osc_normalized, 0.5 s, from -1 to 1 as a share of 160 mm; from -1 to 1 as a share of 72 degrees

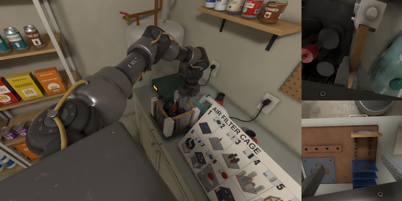R 344 -390 1239, 0 0 -100, 0 100 0, 110. L 615 424 1016, 0 0 -100, 98 -19 0, 11. Base. Head 54 43. Camera 99 67 1586, 43 59 -68, 81 -59 0

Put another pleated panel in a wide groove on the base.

[0.000, 0.000, 0.000, 0.000, 0.000, 0.000, -1.00, 0.001, 0.004, -0.023, 0.000, 0.000, 0.000, 1.00, 0.000, 0.000, 0.000, 0.000, 0.000]
